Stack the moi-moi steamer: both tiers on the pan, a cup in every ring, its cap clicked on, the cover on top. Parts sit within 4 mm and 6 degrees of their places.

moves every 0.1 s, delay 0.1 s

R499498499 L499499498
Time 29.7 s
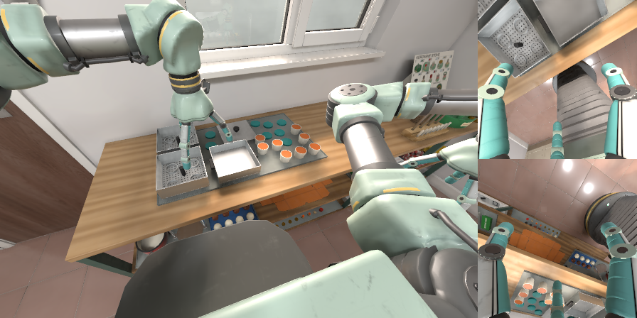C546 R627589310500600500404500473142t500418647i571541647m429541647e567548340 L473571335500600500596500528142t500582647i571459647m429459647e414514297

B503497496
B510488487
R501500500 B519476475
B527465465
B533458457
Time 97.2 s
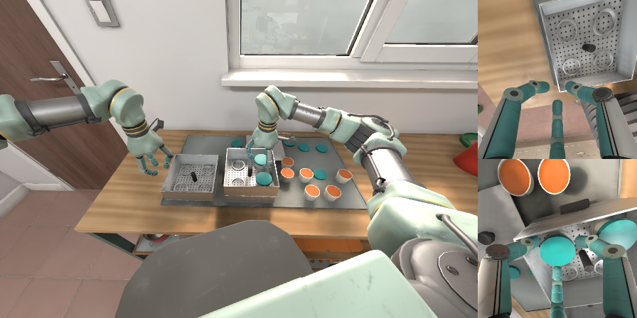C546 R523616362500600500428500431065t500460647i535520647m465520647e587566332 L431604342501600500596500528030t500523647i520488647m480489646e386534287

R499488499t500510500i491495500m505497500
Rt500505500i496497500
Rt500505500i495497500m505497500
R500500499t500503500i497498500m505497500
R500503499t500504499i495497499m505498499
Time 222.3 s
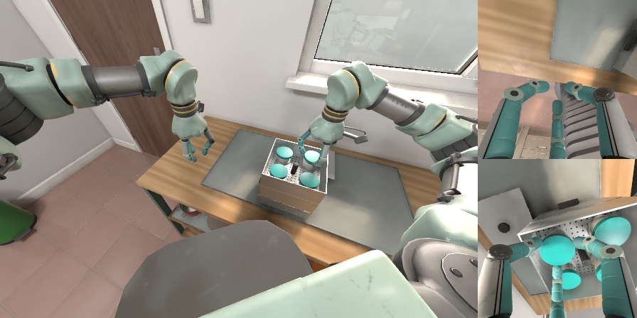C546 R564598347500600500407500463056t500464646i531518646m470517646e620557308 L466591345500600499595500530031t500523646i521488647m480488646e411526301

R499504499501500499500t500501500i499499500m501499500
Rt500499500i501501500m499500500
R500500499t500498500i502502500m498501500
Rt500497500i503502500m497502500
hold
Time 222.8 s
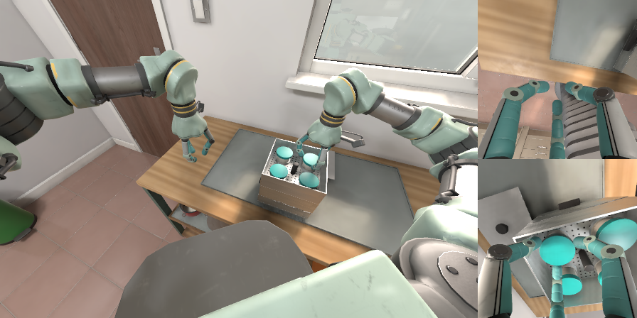C546 R564600347500600501407501462059t500462646i533519646m468518646e620558308 L466591345500600499595500530031t500523646i521488647m480488646e411526301

Rt500498500
Rm499501500
Rm499501500
R499495499
R499490498
R499488498t500508500i493496500m507496500
R499490499t500502500i498499500m502499500
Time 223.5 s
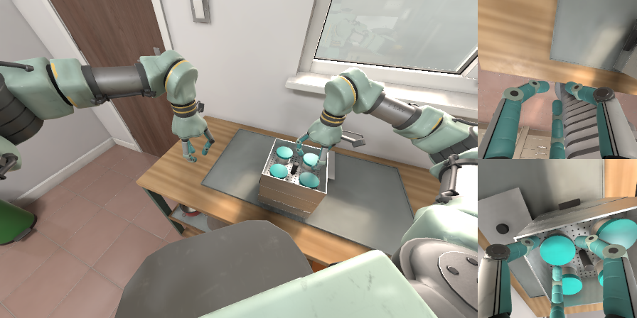C546 R564599347500600501407501463064t500460646i534520646m466520646e620557308 L466591345500600499595500530031t500523646i521488647m480488646e411526301

Rt500505499i493496499m507496499
R500498499t500505500i496498500m504498500
R500502499t500504500
R500505499t500503501i497498501m503498501
R499508498t500502500i497498500m503498500
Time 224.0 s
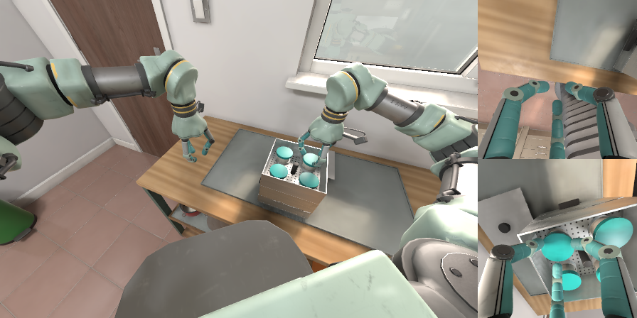C546 R564598347500600501407501462048t500468646i528516646m473516646e620557308 L466591345500600499595500530031t500523646i521488647m480488646e411526301

R499509498t500507498i491495497m508495497
R500511499t500506498i492496498m508496497
R500511499t500507498i491495498m509496497
R500506500t500505498i492496498m508497498
R500498500t500501500i497499500m503500500
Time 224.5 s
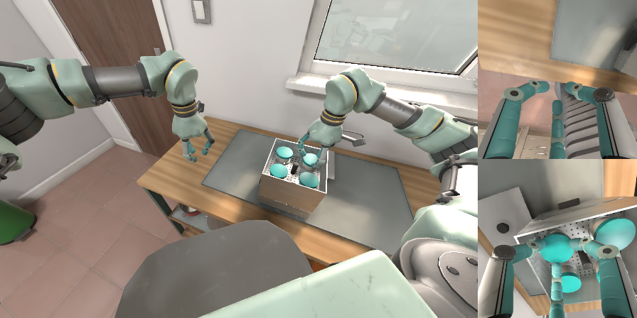C546 R564599348500600501407500462044t500471645i527514645m473514646e620557309 L466591345500600499595500530031t500523646i521488647m480488646e411526302

R501494500t500495501i503502501m498503501
R500494499t500493501i504504501m496504501
Ri505504501m495504501
R499496497m497502500
R499497498500500500500i501501500
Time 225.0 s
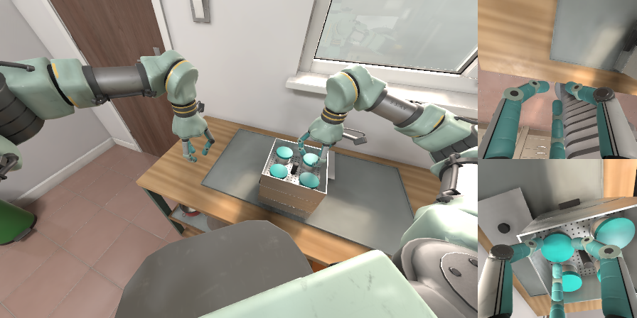C546 R564598347500600501407501462055t500465646i530518646m470518647e620556308 L466591345500600499595500530031t500523646i521488647m480488646e411526301

hold
R500496499
R500484499
R501470501t500504500i497498500m503498500
R505462508i496497500m504498500
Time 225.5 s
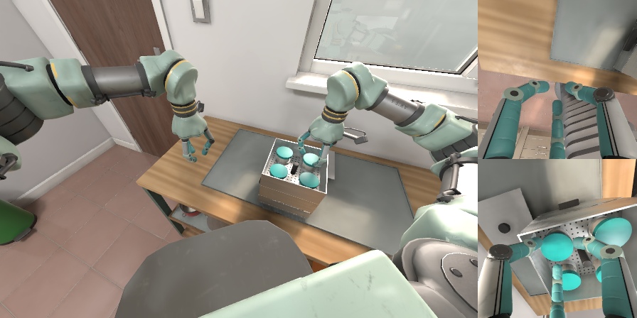C546 R564595347500600500407500462056t500464646i531518646m469518646e620554309 L466591345500600499595500530031t500523646i521488647m480488646e411526301

R511464517499499500500t500501500i499499500m501499500
R519479528t500503499i496497499m504497499
R525495536t500502500i499499500m501499500
R530511541500500500500t500504499i495497499m505497499
R531520544t500507498i491495497m509495497
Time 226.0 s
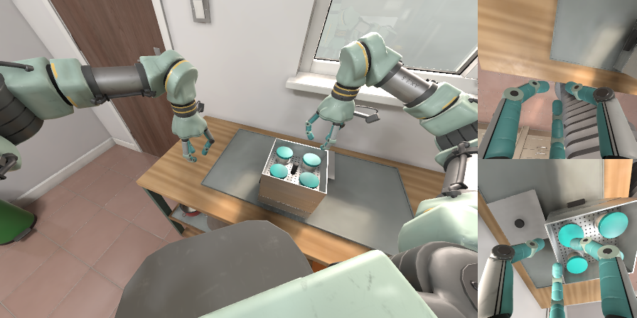C546 R571586357500600499408499462046t500469646i527515646m473515646e618550311 L466591345500600499595500530031t500523646i521488647m480488646e411526301

R531526544t500501500i498499500m501499500
R529531541t500498501i503502501m497502501
R524538534t500496502
R519546527501499500500
R514552521
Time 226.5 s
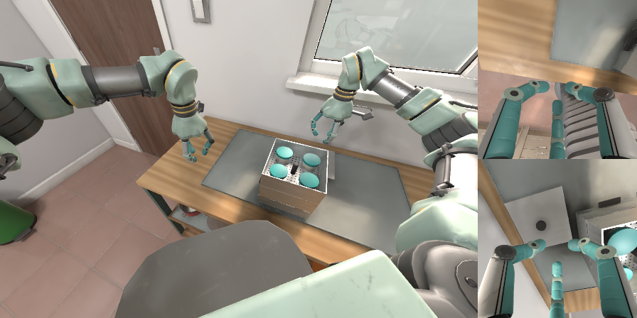C546 R584599375500600499408499462044t500470646i526515646m474515646e615555314 L466591345500600499595500530031t500523646i521488647m480488646e411526301

R512553516
R509547511
R506538507
R502524504
hold
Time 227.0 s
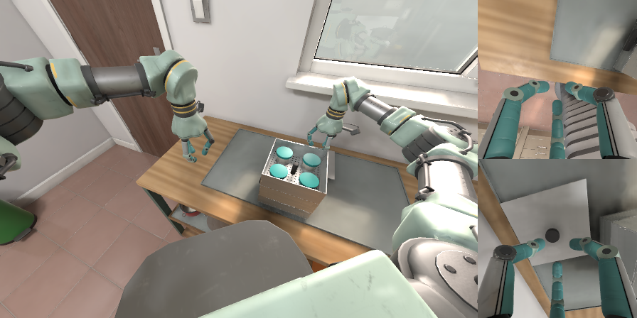C546 R588619381499600499408499461046t500469647i527515646m473515646e612563315 L466591344500600499595500530031t500523646i521488647m480488646e410526300

R500503500
hold
hold
hold
R502507500
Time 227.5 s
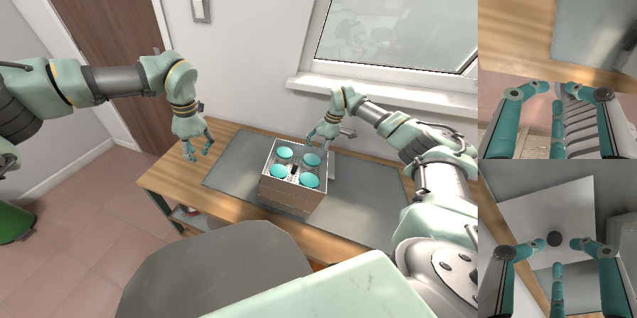C546 R589622382499600499408499461046t500469647i527515646m473515646e612564315 L466591345500600499595500530031t500523646i521488647m480488646e410526301

R505516501501500499500
R505522501
R503522500
R500519499
R499515498t500504500i497498501m503498501
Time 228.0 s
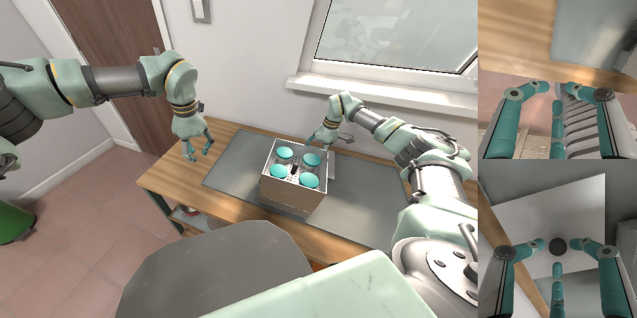C546 R590630383500600500408500461046t500469647i527515646m473515646e612568315 L466591344500600499595500530031t500523646i521488647m480488646e410526301

R499509499t500512500i491495501m509495501
Rt500512500i490494500m510494500
Rt500504499i495497498m505497498
Rt500510495i486492493m515492493
Rt500519490i476486485m524486485
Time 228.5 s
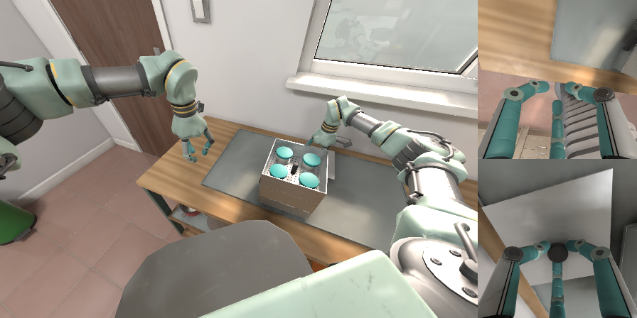C546 R590633383500600500408500461029t500478646i520511646m480512646e611569315 L466591344500600499595500530031t500523646i521488647m480488646e410526301

Rt500523488i472484482m529483482
Rm528483481
Rt500523488i472484481m528483481
R499491498t500523487i471484480m529483480
R499479498t500524487i470484480m529482480
R499462499i470483480m530482479
R500447499
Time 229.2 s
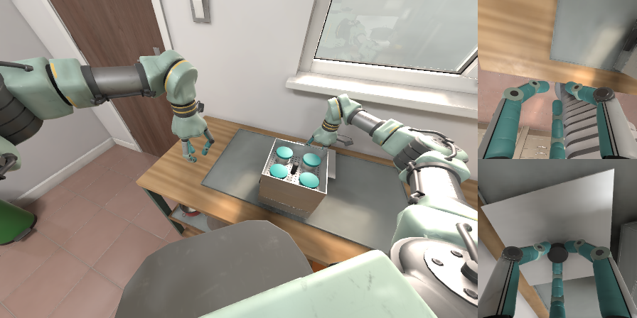C546 R590628382500600500408500461026t500480646i518511646m481511646e612567315 L465591344500600499595500530031t500523646i521488647m480488646e410526300

R499436499
R499431498
R499430498
R499430498
R494436494
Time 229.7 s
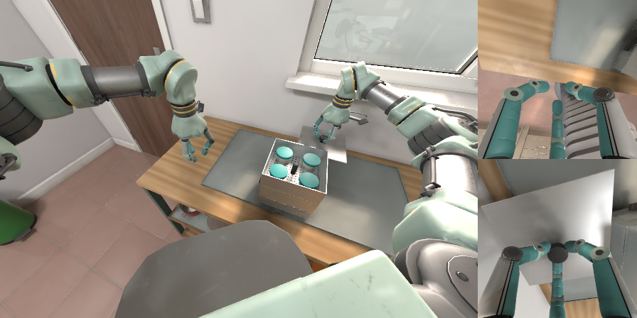C546 R590600382500600500408500461026t500480646i519510646m481511646e613553316 L465591344500600499595500530031t500523646i521488647m480488646e410526300

R486446485
R475462474e503481496
R465478463e508490491
R457490455
R453496451
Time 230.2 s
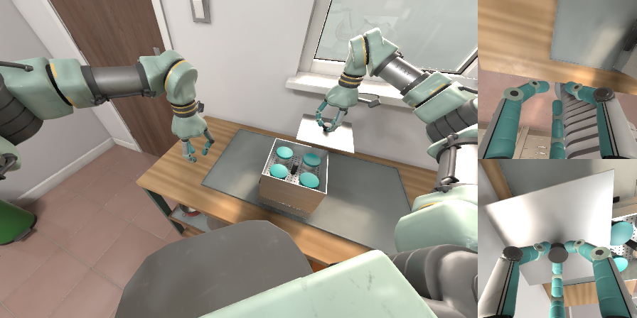C546 R580585372500600501408501461026t500480646i518510646m481511646e615546314 L466591344500600499595500530031t500523646i521488647m480488646e410526301

R452497450
R451497450
R451497450
R451498450
R456498454
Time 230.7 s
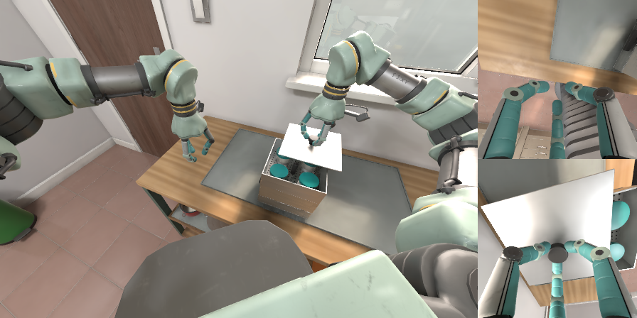C546 R559585351501600501408501461026t500480646i518510646m481511646e614548314 L466590345500600499595500530031t500523646i521488647m480488646e411526301

R463498461
R473499472
R484500484
R493501493
hold
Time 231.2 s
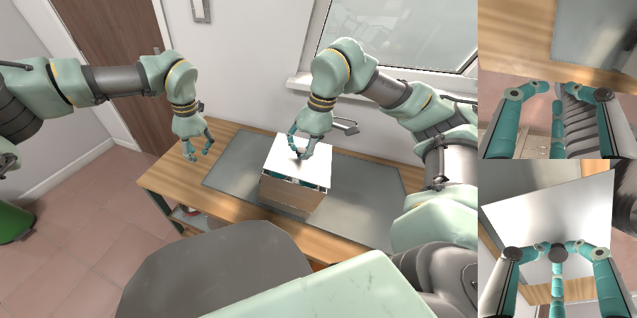C546 R549585341500600500408501461026t500480646i518510646m481511646e611550318 L466590345500600499595500530031t500523646i521488647m480488646e411526301

hold
hold
R500502499500499500500
R500506499500498500500
R500508499m530481479
R500508499
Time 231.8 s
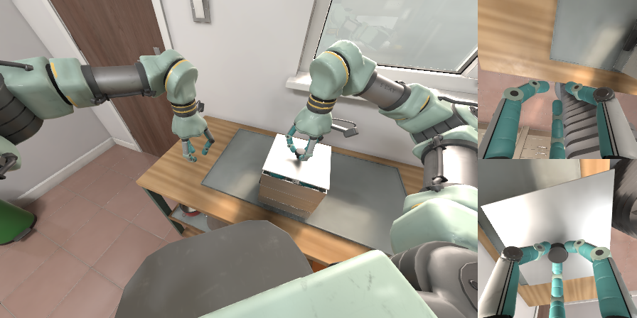C546 R549587341500600500408500460026t500480646i518510646m481511646e611551318 L466590345500600499595500530031t500523646i521488647m480488646e411526301

R499507499
R499506498t500519490i477487486m524485485
R499504498t500507497i492495496m509495496
Rt500499500i501500500m499500500
Rt500498500i502501500m498501500
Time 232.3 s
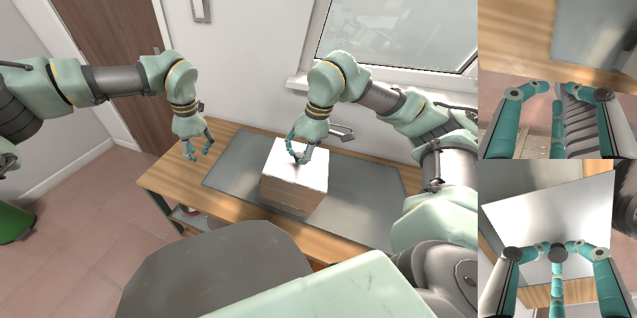C546 R549590341500600500409500459029t500479646i519511646m480511646e611553318 L466590345500600499595500530031t500523646i521488647m480488646e411526301

R499500499t500497500i502501500m498501500
Rt500496500i503502500m497502500
Rt500492500i506504500m494504500
Rm495503500
Rm497502500
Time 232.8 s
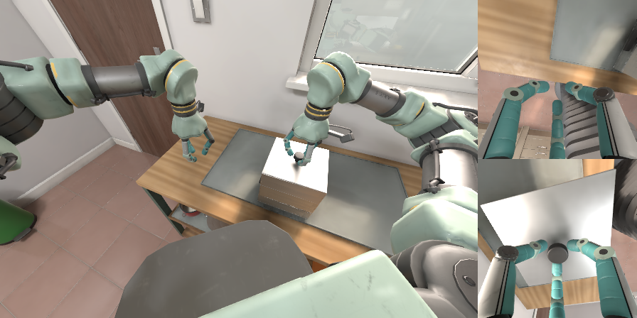C546 R549591341500600500409500459043t500470646i525515646m474515646e611553318 L466590345500600499595500530031t500523646i521488647m480488646e411526301

R500490498
R500476498
R505464497t500491500i508505500m492505500
R513460494t500483500i515508500m485509500
R526466490
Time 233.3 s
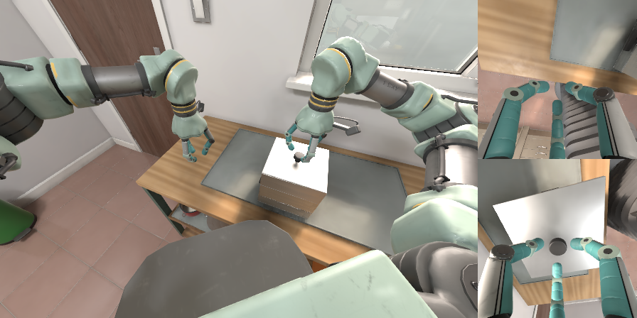C546 R551581340500600500409500459061t500461646i533519646m467519647e612547317 L466590345500600499595500530031t500523646i521488647m480488646e411526301

R540477486t500491500i509505500
R551488482
R556494480
R553497481
R545498484500500500500
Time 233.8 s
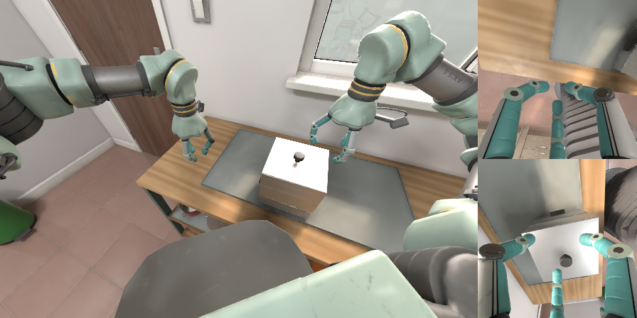C546 R571576334500600500409500459080t500452646i541524646m459524646e626545300 L466590345500600499595500530031t500523646i521488647m480488646e411526301

R532498488
R517498493
hold
hold
hold
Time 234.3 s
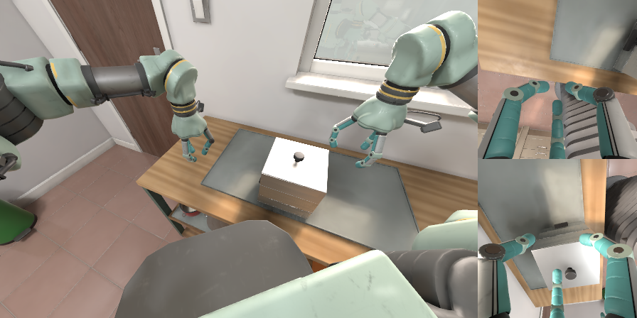C546 R579576331500600500409500459080t500452646i541524646m459524646e630546293 L465590345500600499595500530031t500523646i521488647m480488646e411526301

hold
hold
hold
hold
hold
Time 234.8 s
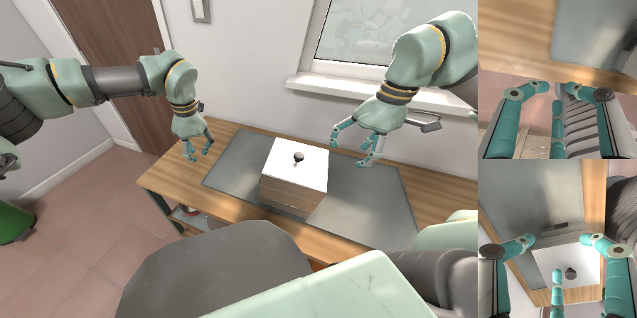C546 R579576331500600500409500459080t500452646i541524646m459524646e630545293 L465590345500600499595500530031t500523646i521488647m480488646e411526301

hold
hold
hold
hold
hold
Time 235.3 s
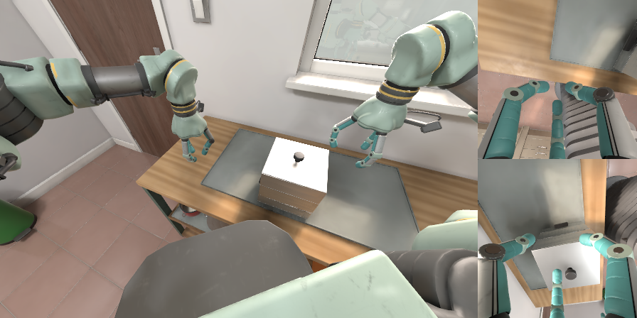C546 R579576331500600500409500459080t500452646i541524646m459524646e630545293 L465590345500600499595500530031t500523646i521488647m480488646e411526301

done
